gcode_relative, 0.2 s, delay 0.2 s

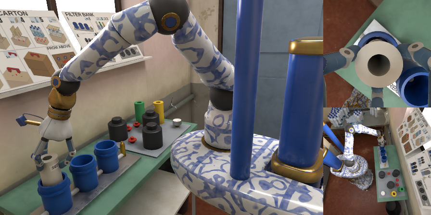R 395 452 177, 22 28 -93, 42 -89 -17, 52, tips 0 -32 146, 31 18 146, -30 18 146. Base. Camera -276 679 541, 64 -70 -32, -75 -66 -5

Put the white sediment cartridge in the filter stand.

G91 G1 X-0.3 Y-0.5 Z-11.2 A0.0 B0.0 C0.0 S37.5
